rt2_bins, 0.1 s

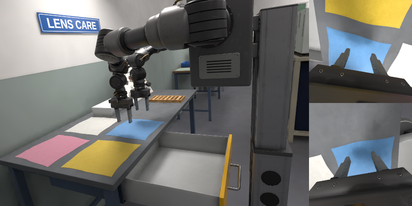R 530 -235 926, 0 0 -100, -100 5 0, 60. L 543 -44 924, 0 0 -100, 100 -5 0, 60. Base. Camera -13 806 1288, 39 -88 -28, -92 -37 -10

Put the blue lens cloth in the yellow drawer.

0 127 129 118 128 128 126 115 127 129 117 128 128 126 116 128 128 128
